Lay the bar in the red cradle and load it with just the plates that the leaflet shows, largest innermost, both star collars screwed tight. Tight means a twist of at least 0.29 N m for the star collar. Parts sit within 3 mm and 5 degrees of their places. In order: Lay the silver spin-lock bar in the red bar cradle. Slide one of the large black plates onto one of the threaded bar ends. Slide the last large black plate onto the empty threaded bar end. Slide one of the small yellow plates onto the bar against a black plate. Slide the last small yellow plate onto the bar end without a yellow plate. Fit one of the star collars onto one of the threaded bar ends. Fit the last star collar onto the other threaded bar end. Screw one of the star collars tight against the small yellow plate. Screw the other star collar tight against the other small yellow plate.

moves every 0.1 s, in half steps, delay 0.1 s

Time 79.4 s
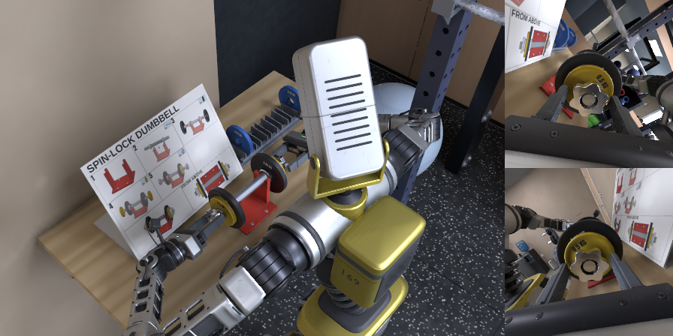C548 R520784506432500427427505568066e622764521 L478784461568499573543419460067e448760353

R500500500580500587500 L500500500420500413500
R500500500580500587500e496530482 L500500498420500413500
R498500500576500583500 L500500498422500417500e487478507
R500500500554500559500 L500500500444500439500
R500500500525500526460 L498500500473500470460
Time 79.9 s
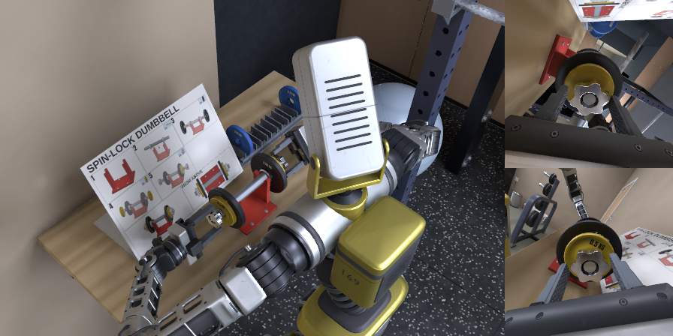C548 R520784506432499427457419541066e622771517 L478784461568500573474407524067e445756355

R500500498478500476460 L500500500520500522460
R498498498439500433460 L500500502561500567460
R500500498421498413490 L500500502578500585490
R500500498417498411490 L500500502581500589490
R500502498417498411490 L500500502581500589490
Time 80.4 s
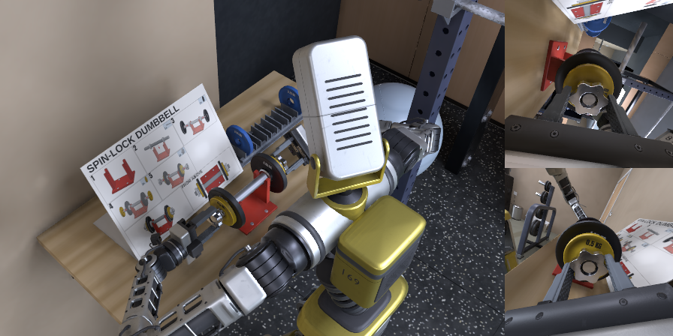C548 R520784506432500427438447558052e622768519 L478784461568500573499400500057e447757354

R500502498419498411500 L500500502583500589500e510516495
R500502498419498411500 L500500502583498589500
R500500498419500411500 L500498502580498587500
R500500498419500411500e496472516 L500498502580500587500
R500500498419498411500 L500498502583500589500
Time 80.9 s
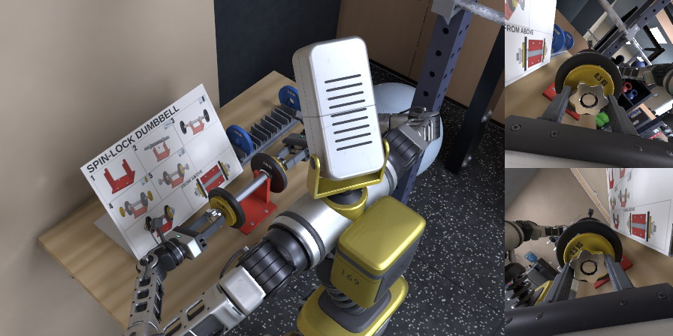C548 R520784506432499427438554557051e622762523 L478784461568500573566456439057e450763353

R500500498420498413500 L500498502583500589500
R500500498420498413500 L502498500582500587500
R500500498417498411500 L502498500582500587500e520528498
R500500498422498417500 L502498500578500583500
R500500498446498441500 L502498500556500559500
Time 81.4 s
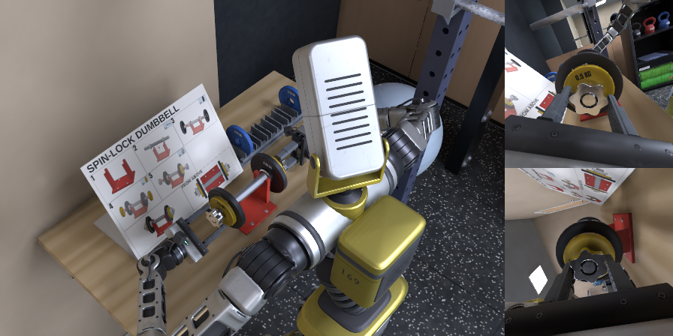C548 R520784506432500427509599492051e621756527 L478784461568500573557562447057e455770352

R500500498475500474515 L500498500527500528510
R502500498522500524500 L500498500482500478500
R500500498561500567500 L502502500442500435500
R500500502578500585500 L500502500422500415500
R500500502581500589500e501512494 L500500500417500411500e474466502
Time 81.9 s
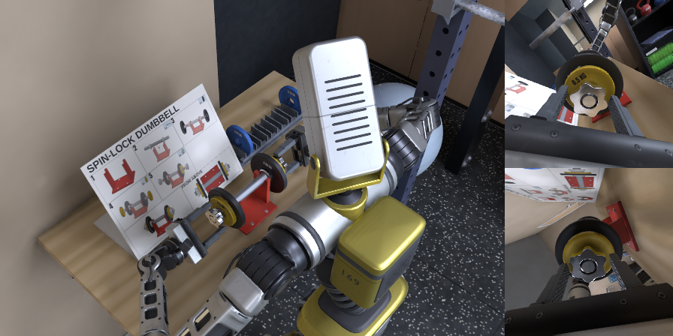C548 R520784505432499427512599488066e621756527 L478784461568500573554568450067e456771352

R500500500581500589500 L500500500417500411500
R500500500581500589500 L500500500420500413500
R500500500582502587500 L498500500420500413500
R500500500580502587500 L498500500419500411500
R500500500581500589500 L500500500419500411500
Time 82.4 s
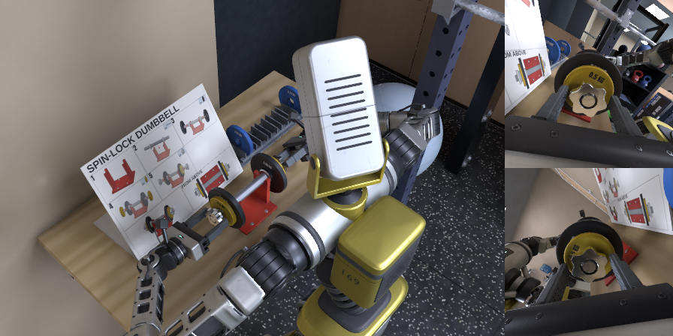C548 R520784506432500427436548560066e622762523 L478784461568500573564452440067e450762353

R500500500581500589500 L500500500420500413500e482474506
R500500500581500589500 L500500500420500413500
R500500500580500587500e498524484 L500500500420500413500
R500500500580502587500 L500500498417502411500
R500500498576500583500 L500500500422502417500
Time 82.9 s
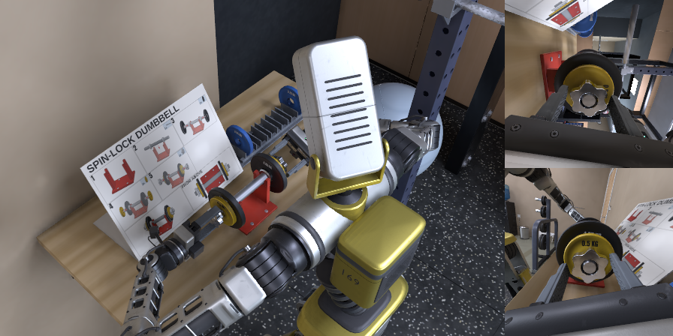C548 R520784506432499427436452560066e622768519 L478784462568500574505400495067e446757354

R500500498554500559500 L500500500444500439500
R498500500522500524460 L500500500473500472460
R498500500477500474460 L500500500520500522460
R500500500439500433460 L500500500560500565460
R500502500422500415490e502464526 L500500502578500585490
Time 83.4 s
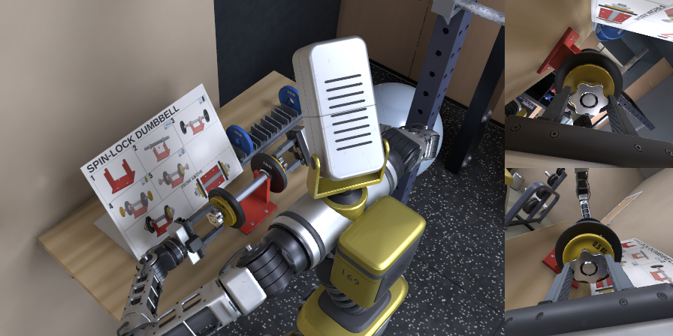C548 R520784506432499427459417539051e622772516 L478784461568500573469409528057e445756355

R500502500419498411490 L500500502583500589490
R500502500417498411490 L500500502583500589490e510516495
R502502500417498411500 L500500502582500587500
R502502498419498411500 L500500502582500587500
R502502498419498411500 L500498500582500587500
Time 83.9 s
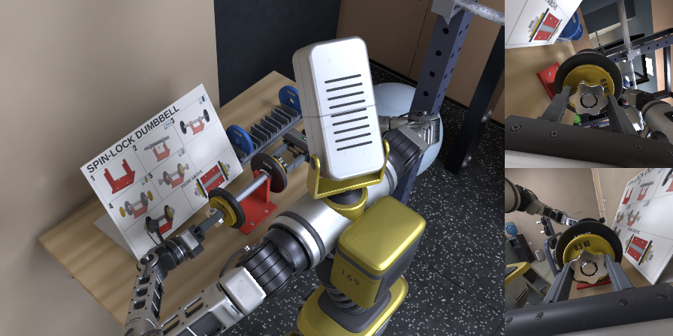C548 R519784505431499427429524566051e622762523 L479784462568500573552429452057e449762353

R502502498417498411500 L500498500582500587500
R502502498417498411500 L500498500582500587500
R502502498417498411500 L500498500582500587500e518524498
R502500498418498413500 L500498500582500587500
R502500498418498413500 L502498500582500587500
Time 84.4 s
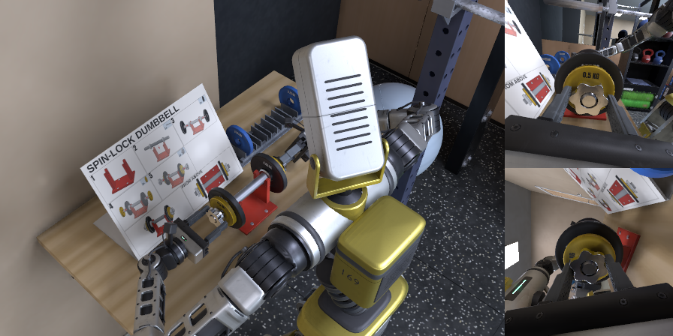C548 R519784505431500427477595522051e621758526 L479784462568500573572522434057e453767352

R502500498422498419500 L502498500578500583500
R504500498444498443500 L500498500556500561500
R504500498469498471500 L500500500531500535500e506508501
R504500498487498489500 L500500500513500515500
L500500500504500504500
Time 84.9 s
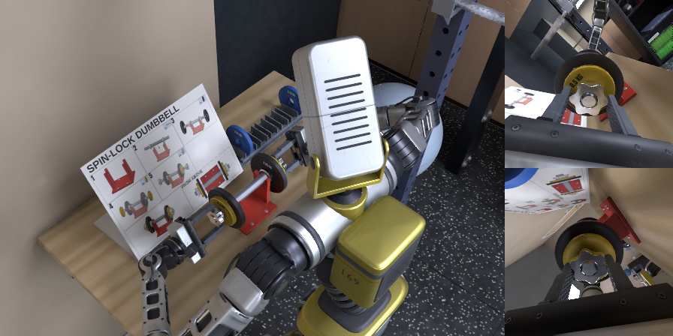C548 R519785505432500427536587466051e620755528 L479784462568500573534589469057e458773352

hold
hold
R502500498532500537515 L500500500466500463510
R504500498567500574500e502508496 L500498500433500426500
R502498500581500589500 L500498500420500413500
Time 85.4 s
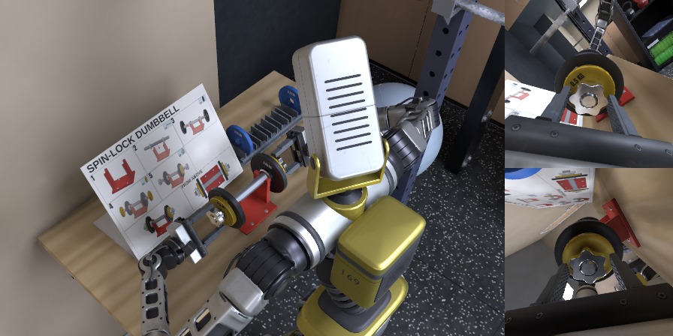C548 R519785505432500427520596481066e620756527 L479784462568500573549575455067e457772352

R500498502581500589500 L500500498420500413500
R498500500581500589500 L500502500419500411500
R500500500581500589500 L502500500419500411500e478470506
R500500500581500589500 L500500500420500413500
R500500500581500589500 L500500500420500413500
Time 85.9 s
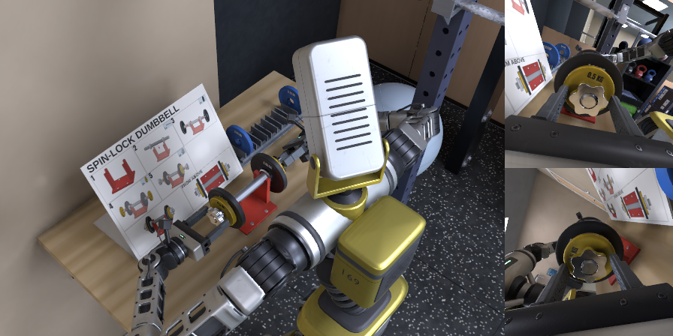C548 R519784505432499427445566550066e621760525 L479784462568500573571473435067e451765353

R500500500580502587500 L500502500419500411500
R500500500580502587500e503520486 L500500500419500411500
R500500500583500589500 L500500500420502413500
R500500500583500589500 L500500500420502413500
R500500500580500587500 L500500500418500413500
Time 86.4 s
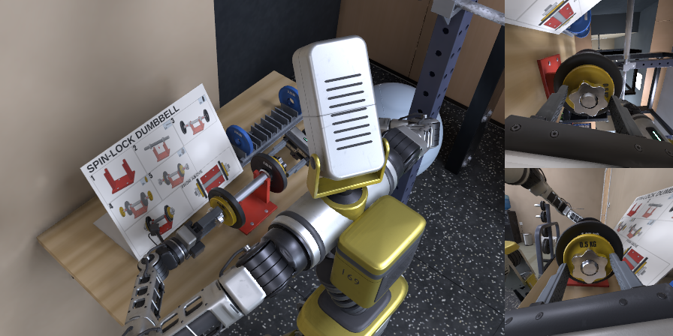C548 R519784505432500427433461563066e622766520 L479784462568499573513402487067e447759354

R500500498576500583500e496530480 L500500498422500417500
R500500500554500559500 L500500498444500439500
R500500500525500526460 L500500500473500470460
R500500500478500476460 L500498502520500522460
R498500498437500434460 L500500502561500567460e504508498
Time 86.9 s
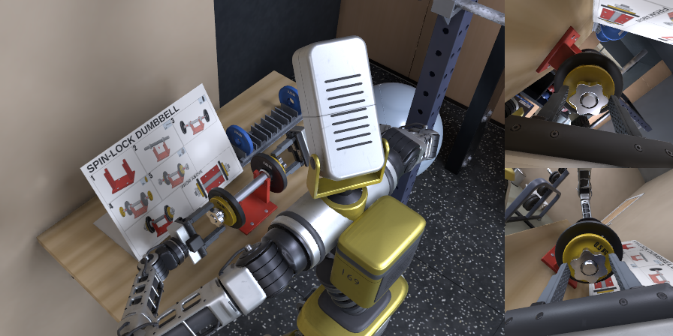C548 R519784505432500427465412533051e622773516 L479784462568500574464413533056e445756355

R500502498422500415490 L500500502578500585490
R500502498417498411490 L500500502581500589490
R500502498417498411490 L500500502581500589490
R500502498417498409500 L500500502581500589500
R500502498417498409500 L500500502581500589500
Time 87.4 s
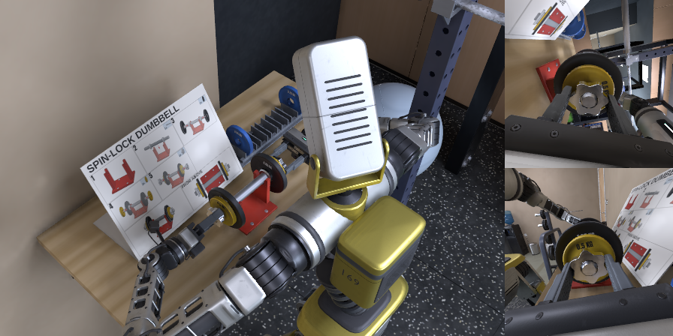C548 R519784505432499427427499568051e622766521 L479784462568500573539415464056e447760354

R500502498417498411500e496470518 L500500502583500589500
R502502498417498411500 L500500502582500587500
R502502498417498411500 L500498502580500587500e516522497
R502502498417498411500 L500498500580500587500
R502502496417498411500 L502498500582500587500
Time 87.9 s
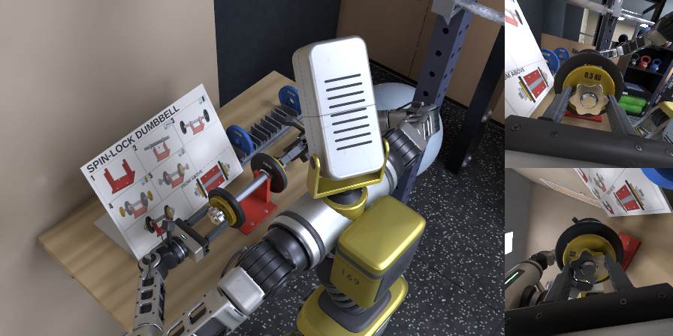C548 R519784505431500427468590530051e621759525 L479784462568500573573511432056e452766353

R502500496417498411500 L502498500582500587500e522528498
R502500498420498417500 L502498500578500583500
R502500498442498441500 L500500500558500561500
R502500498473498474515 L500500500529500529510
R502500498518498524500 L500500500480500478500
